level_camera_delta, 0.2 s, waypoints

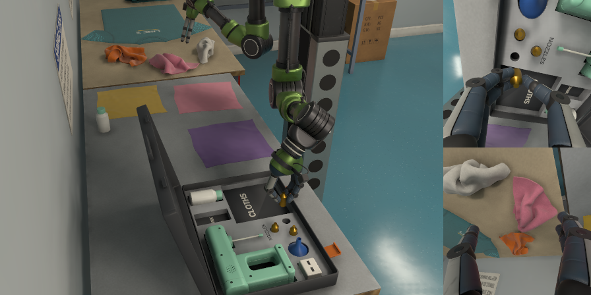R -154 698 2016, -24 94 24, -15 21 -97, 126, tips 0 -75 146, 12 74 147, -12 74 147. L 166 785 930, 0 100 1, -92 0 -39, 10, tips 0 15 145, 12 -13 146, -12 -11 147. Base. Camera 884, 0 56 83, 100 0 0

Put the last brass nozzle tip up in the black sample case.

L511518486498497500490t500490496i500508497m500507497
